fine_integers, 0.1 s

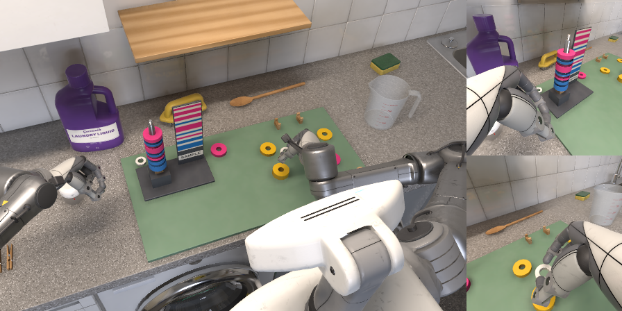R 583 -263 110, 48 31 -82, 54 -84 0, 12, tips 16 31 123, 18 71 124, 7 48 71, -11 45 64. L 595 240 184, -23 -53 -82, -92 40 0, 0, tips 18 -43 122, 20 -56 123, 7 -47 73, -10 -44 65. Camera -78 221 1054, 57 -28 -77, -41 -91 3
58289,-26289,11049,-27317,-7977,-8628,1229,1636,3082,12292,1827,7082,12378,667,4778,7129,-1071,4498,6351,59548,24019,18385,14233,-21658,4495,0,1843,-4275,12154,2016,-5573,12320,723,-4702,7336,-1049,-4426,6536

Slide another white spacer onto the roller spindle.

59477,-21719,13762,-26984,-8650,-8506,0,1739,3583,12166,1891,6598,12183,669,4810,7228,-1069,4506,6379,59533,24027,18409,14230,-21661,4522,58,1844,-4381,12155,1997,-5327,12220,711,-4701,7411,-1049,-4443,6598
